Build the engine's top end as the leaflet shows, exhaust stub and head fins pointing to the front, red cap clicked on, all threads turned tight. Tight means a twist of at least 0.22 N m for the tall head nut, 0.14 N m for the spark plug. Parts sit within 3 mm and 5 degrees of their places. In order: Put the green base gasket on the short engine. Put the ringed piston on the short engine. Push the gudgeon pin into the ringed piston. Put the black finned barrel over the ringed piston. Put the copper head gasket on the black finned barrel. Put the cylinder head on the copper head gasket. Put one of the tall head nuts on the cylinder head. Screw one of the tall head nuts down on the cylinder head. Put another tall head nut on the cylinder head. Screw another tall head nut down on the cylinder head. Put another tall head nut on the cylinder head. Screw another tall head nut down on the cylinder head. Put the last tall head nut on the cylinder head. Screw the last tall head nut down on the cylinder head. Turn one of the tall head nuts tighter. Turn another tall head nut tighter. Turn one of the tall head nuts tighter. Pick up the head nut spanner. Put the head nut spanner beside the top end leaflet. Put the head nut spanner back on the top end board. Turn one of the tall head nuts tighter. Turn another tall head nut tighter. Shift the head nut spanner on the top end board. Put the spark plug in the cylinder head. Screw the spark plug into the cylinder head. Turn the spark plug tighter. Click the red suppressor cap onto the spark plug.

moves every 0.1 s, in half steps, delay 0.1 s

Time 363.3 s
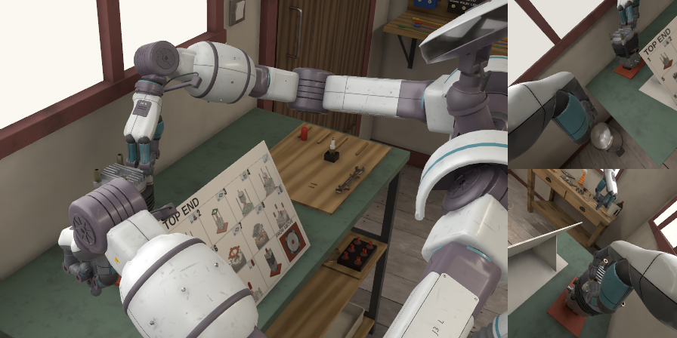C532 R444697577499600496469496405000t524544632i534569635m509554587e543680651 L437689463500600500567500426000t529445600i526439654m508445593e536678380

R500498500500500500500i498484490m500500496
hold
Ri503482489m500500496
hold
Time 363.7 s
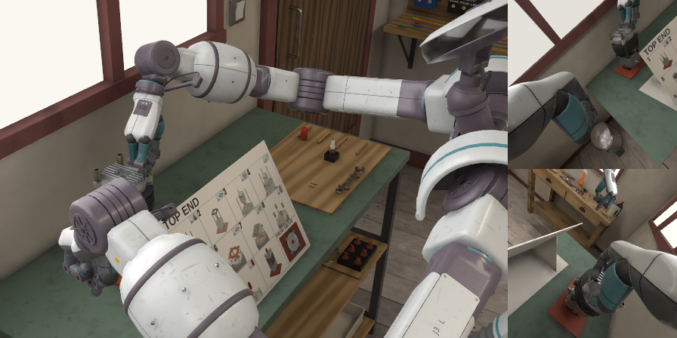C532 R444696577499600496469496405000t524544633i529571636m509554583e543680651 L437689463499600500567500426000t529445600i526439654m508445593e536678380

R499500501500504500500
R499500501500510500500m500501498
R499500501501516499500
R499500501501520499500
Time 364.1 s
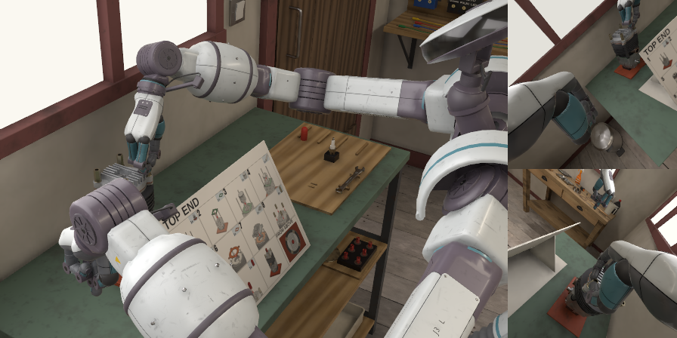C532 R444696577498600496464496407000t524544633i529571636m509554580e544681652 L437689463499600500567500426000t529445600i526439654m508445593e536678380

R499500501500522500500t504517491m500502499
R500500503500522500500
R500500503500522500500
R500500503500522500500
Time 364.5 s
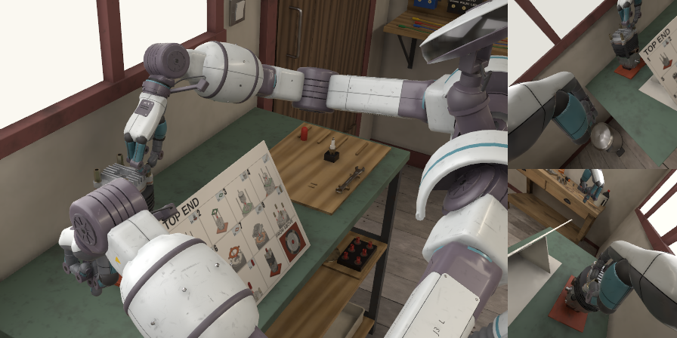C532 R444696577498600496450496413000t524544633i529571636m509556578e546681654 L437689463499600500567500426000t529445600i526439654m508445593e536678380

R500500503500522500500
R500500503501520499500
R501500501501520499500e509490514
R501500501500522500500
